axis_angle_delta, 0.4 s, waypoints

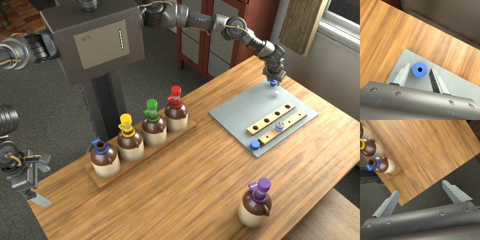R 601 -394 389, 6 25 -97, 97 -26 0, 110. L 369 838 44, -14 38 -91, 94 35 0, 51. Base. Camera 1208 -290 1234, -55 34 -76, 52 85 0

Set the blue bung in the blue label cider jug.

right position: 0.0 0.0 0.0; rotation: 0.28 -0.93 0.24 0.1
left position: 0.0 0.0 0.0; gripper: 3.0
base: 0.0 0.0 0.0
